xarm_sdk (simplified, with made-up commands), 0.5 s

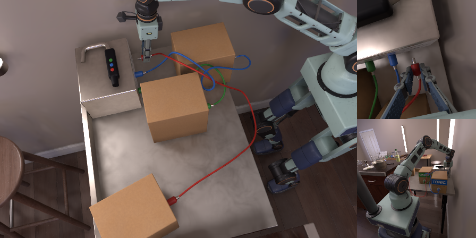R 620 -314 940, 16 4 -99, -2 -100 -5, 19. Base. Camera 638 401 1853, -7 -42 -90, -97 25 -4
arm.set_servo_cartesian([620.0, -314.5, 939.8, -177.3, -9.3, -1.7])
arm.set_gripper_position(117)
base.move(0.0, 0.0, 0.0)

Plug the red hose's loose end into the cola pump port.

arm.set_servo_cartesian([623.6, -319.9, 921.2, -176.8, -9.9, -1.7])
arm.set_gripper_position(1)
base.move(0.1, 0.0, 0.0)
